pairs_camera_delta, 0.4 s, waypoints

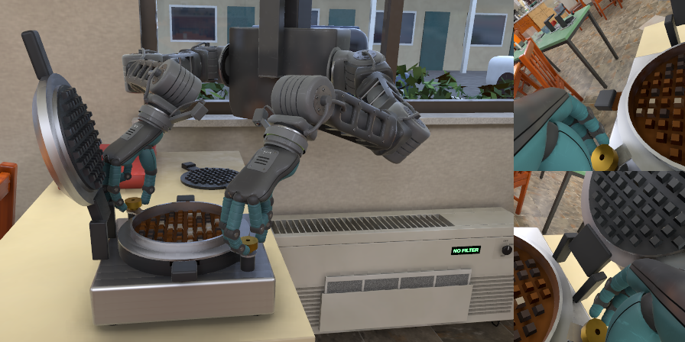R -222 52 822, -2 96 29, -76 17 -62, 31, tips 15 24 125, 24 69 125, 6 69 125, -10 40 63. L -10 100 674, 0 95 30, 64 -23 73, 29, tips 14 -24 124, 24 -69 125, 6 -68 125, -10 -42 58. Base. Camera 1261, 2 -96 -29

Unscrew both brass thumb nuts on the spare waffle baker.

R: position x=+0 y=-1 z=+0 rotation rx=-0.7 ry=+27.3 rz=+8.3 grip=-1 thumb thumb_x=+0 thumb_y=+0 thumb_z=+0 index index_x=+0 index_y=+0 index_z=+0 middle middle_x=+0 middle_y=+0 middle_z=+0 ring ring_x=+0 ring_y=-1 ring_z=+2 | L: position x=-3 y=-1 z=-1 rotation rx=-0.6 ry=+27.0 rz=+9.2 grip=-1 thumb thumb_x=+0 thumb_y=-1 thumb_z=+1 index index_x=+0 index_y=+1 index_z=+0 middle middle_x=+0 middle_y=+0 middle_z=+0 ring ring_x=+0 ring_y=+1 ring_z=+3 | base forward=+0 left=+0 turn_left=+0.0
